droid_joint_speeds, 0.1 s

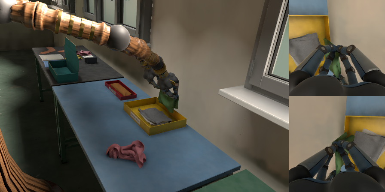R joints 21 79 -115 55 61 -38 -77, 996 -175 202, 58 0 -82, -58 71 -41, 0, tips 0 -5 182, 12 2 182, 0 15 179, -18 1 179. L joints 5 68 -89 42 45 -50 -82, 996 14 200, 57 0 -82, 58 70 41, 3, tips 0 8 179, 11 -2 179, 1 -14 178, -15 1 177. Torso joints 548. Base. Camera 104 -1315 808, 46 79 -40, 88 -48 6

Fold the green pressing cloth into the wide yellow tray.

[-0.07, -0.15, 0.00, -0.19, -0.19, 0.16, 0.08, 1.00, 0.000, 0.000, 0.000, 0.000, 0.000, 0.000, 0.000, 0.000, 0.000, 0.000, 0.000, 0.000, -0.10, -0.10, -0.01, -0.22, -0.15, 0.23, 0.07, 1.00, 0.000, 0.000, 0.000, 0.000, 0.000, 0.000, 0.000, 0.000, 0.000, 0.000, 0.000, 0.000, 0.001, 0.000, 0.000, 0.00]
